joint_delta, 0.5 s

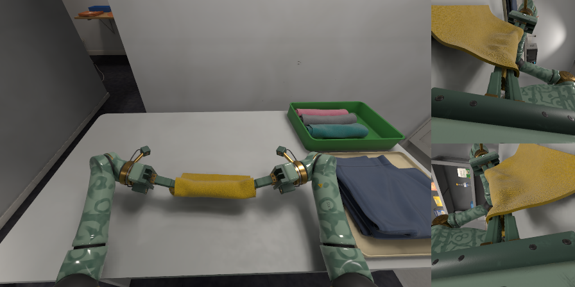R joints 28 7 4 92 139 -136 -133, 453 -101 89, -18 96 -20, 35 -13 -93, 7. L joints 28 7 6 92 140 -138 -132, 455 111 87, -16 -96 -21, -36 -14 92, 8. Torso joints 236. Base. Head 0 45. Camera 192 0 522, 71 0 -71, 0 -100 0

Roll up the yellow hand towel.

R467467526560455425364499 L465485510559443464336498 B500500500 E499500
